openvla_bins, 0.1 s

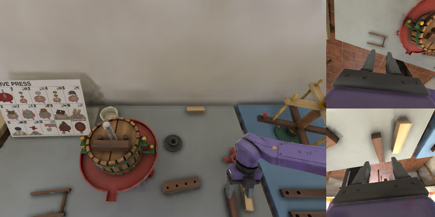R 279 315 583, 0 91 41, 100 0 0, 60. L -460 127 398, 0 61 79, 98 -13 11, 32. Base. Head 0 52. Camera 754, 0 -62 -79

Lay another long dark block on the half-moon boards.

128 133 134 128 128 128 163 128 128 128 128 128 128 87 128 128 128 128 128
